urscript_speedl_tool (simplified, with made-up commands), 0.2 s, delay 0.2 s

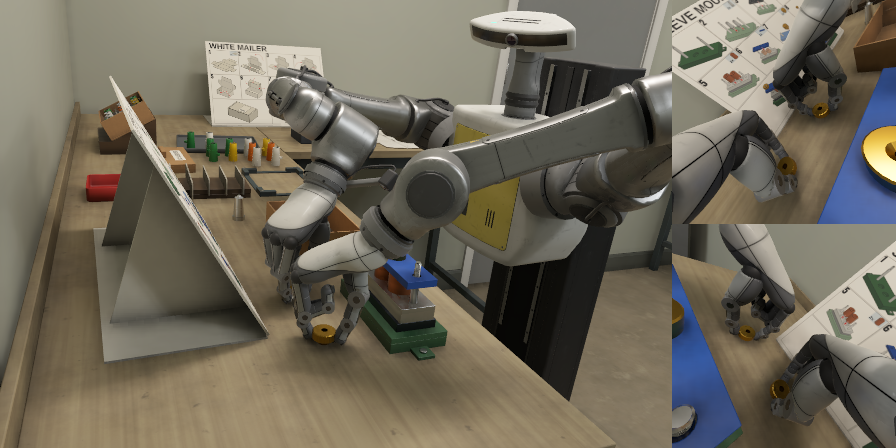R -27 371 724, 0 100 0, -63 0 -77, 13, tips 15 30 134, 16 69 135, 7 48 68, -11 47 60. L 14 371 618, 0 100 0, 99 0 -15, 13, tips 15 -29 134, 16 -69 135, 7 -48 68, -11 -47 60. Base. Camera 388, 3 35 94, 100 -8 0

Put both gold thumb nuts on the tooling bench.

right: speedl(in_tool([0.001, 0.002, -0.022, 0.00, 0.00, 0.00]), a=5)
right: rq_move(217)
right: set_thumb([0.000, -0.005, 0.000])
right: set_index([-0.001, 0.007, 0.000])
right: set_middle([0.000, 0.000, 0.000])
right: set_ring([0.000, 0.000, 0.000])
left: speedl(in_tool([0.000, -0.001, -0.024, 0.00, 0.00, 0.00]), a=5)
left: rq_move(217)
left: set_thumb([0.000, 0.006, 0.001])
left: set_index([-0.001, -0.006, 0.001])
left: set_middle([0.000, 0.000, 0.000])
left: set_ring([0.000, 0.000, 0.000])
set_base([0.000, 0.000, 0.00])
